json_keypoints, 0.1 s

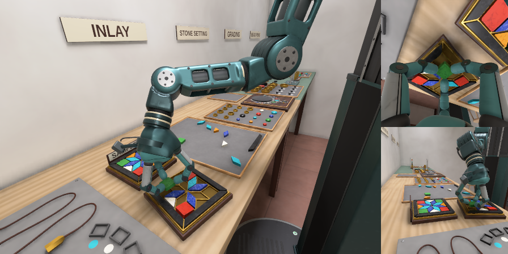R 390 214 39, -9 -3 -100, -25 -97 5, 30, tips 0 -23 136, 20 11 137, -21 12 137. Base. Camera 226 534 352, 27 -87 -41, -96 -27 -5
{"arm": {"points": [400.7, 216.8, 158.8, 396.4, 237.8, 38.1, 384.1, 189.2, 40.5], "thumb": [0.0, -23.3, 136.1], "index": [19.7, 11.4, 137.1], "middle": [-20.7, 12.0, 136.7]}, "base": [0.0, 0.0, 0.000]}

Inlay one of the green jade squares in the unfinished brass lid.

{"arm": {"points": [404.8, 225.3, 156.7, 399.6, 239.5, 36.4, 390.0, 205.6, 38.0], "thumb": [0.0, -18.1, 133.0], "index": [7.7, 6.4, 130.1], "middle": [-8.8, 6.0, 129.7]}, "base": [-0.2, 0.0, 0.000]}
